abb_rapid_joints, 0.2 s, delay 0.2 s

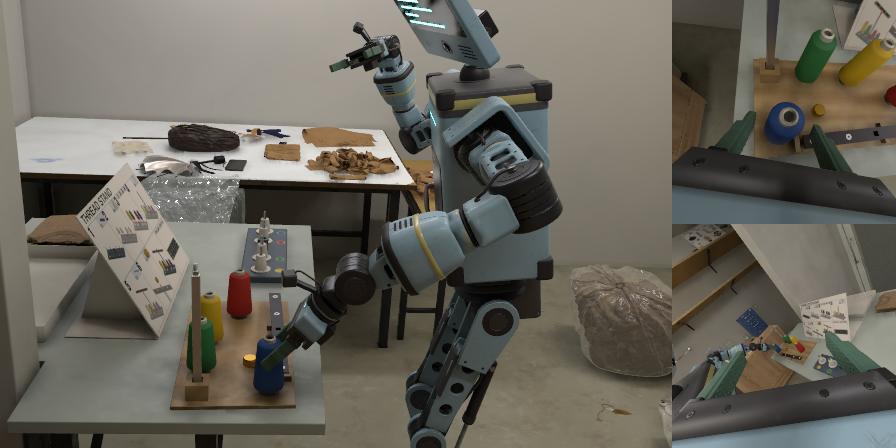R joints 34 59 31 125 -58 73 14, 324 -306 510, 48 87 -13, 77 -49 -41, 110. L joints 56 97 -78 100 -84 18 -8, 404 585 92, 65 -7 -76, -10 -99 1, 76. Torso joints 511. Base. Camera 267 1682 724, 3 -94 -33, -100 -5 5
T_ROB_R: MoveAbsJ [34.2,59.1,31.0,125.0,-58.2,73.0,13.6], vmax, fine, tool0;
T_ROB_R: g_MoveTo 110.0;
T_ROB_L: MoveAbsJ [56.2,97.5,-78.1,100.2,-84.1,18.1,-7.5], vmax, fine, tool0;
T_ROB_L: g_MoveTo 75.6;
Set_torso [511.3];
Set_base [0.0,0.0,0.0];

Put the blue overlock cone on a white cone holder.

T_ROB_L: MoveAbsJ [55.5,93.7,-77.8,96.9,-86.4,17.8,-6.0], vmax, fine, tool0;
Set_base [0.0,-0.1,0.0];
